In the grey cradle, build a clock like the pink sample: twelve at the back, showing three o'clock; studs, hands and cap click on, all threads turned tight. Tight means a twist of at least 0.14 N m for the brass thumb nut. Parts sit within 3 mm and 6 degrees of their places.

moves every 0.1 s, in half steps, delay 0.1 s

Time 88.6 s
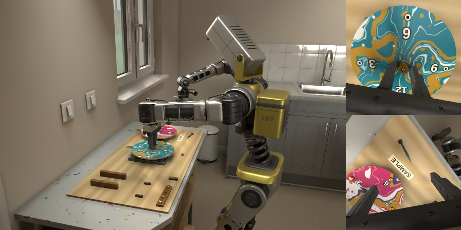C518 R514631642500600500572500430110e581555659 L475649577500600500471500404030e479580506

L500500500500394500500e499498498
L500500500500394500500
L500498500500394500500
L500500500500394500500
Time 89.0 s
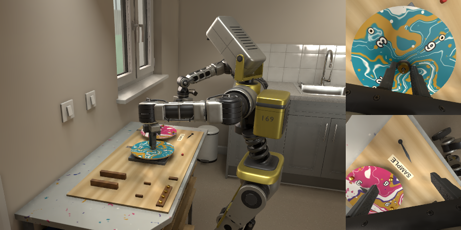C518 R514631642500600500572500431110e581555659 L475649577500600500549500413030e479581506

L500500500500404500500
L500500500500422500500e500498500
L500500500500448500500
L500500500500476500500
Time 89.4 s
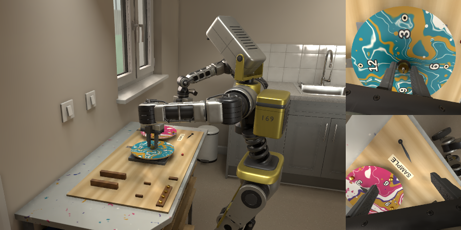C518 R514631642500600500572500431110e581555659 L475649577500600500592500461030e479582506

hold
hold
L500500500500500500470
hold
hold
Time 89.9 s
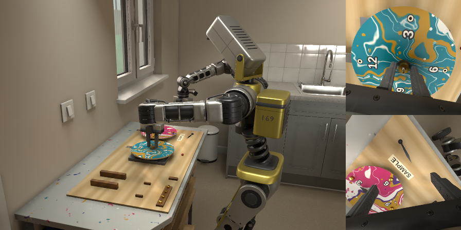C518 R514631642500600500572500430110e581555659 L475649577500600500594500467030e479581506

hold
L500500500500506500500
L500500500500534500500
L500500500500566500500
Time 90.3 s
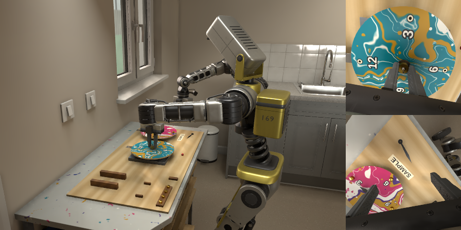C518 R514631642500600500572500431110e581555659 L475649577500600500594500465020e479581506

L500500500500588500500
L500500500500600500500e499492504
L500500500500604500500
L500500500500606500500
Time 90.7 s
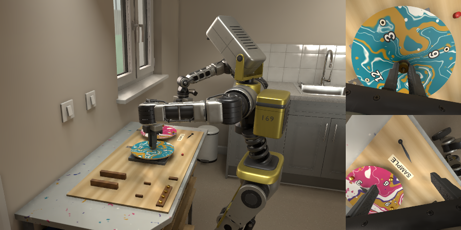C518 R514631642500600500572500431110e581555659 L475649577500600500556500417019e479581506

L500500500500606500500
L500500500500606500500e500496500
L500500500500606500500
L500500500500606500500
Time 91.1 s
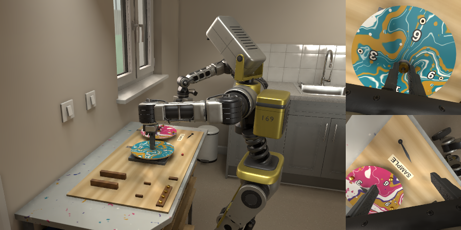C518 R514631642500600500572500431110e581555659 L475649577500600500479500402019e479581506

L500500500500606500500e499492504
L500500500500606500500
L500500500500604500500
L500500500500604500500
